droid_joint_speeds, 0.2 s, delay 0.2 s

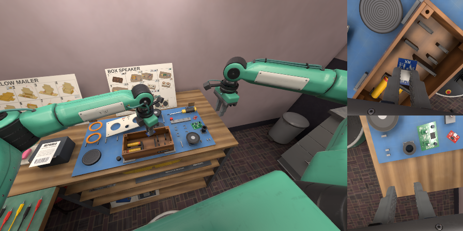R joints 115 72 -111 119 98 -89 -40, 477 -376 181, 1 0 -100, 100 -8 1, 27. L joints 86 15 -89 99 -94 90 16, 523 -35 106, -1 0 -100, -92 -38 0, 15. Torso joints 583. Base. Camera 133 -28 577, 68 -23 -70, -32 -95 0

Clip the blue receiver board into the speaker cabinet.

[0.00, -0.01, 0.00, 0.00, 0.00, 0.00, 0.01, 0.75, -0.11, -0.14, -0.13, -0.14, -0.14, -0.12, -0.50, 1.00, 0.000, 0.000, 0.000, 0.00]
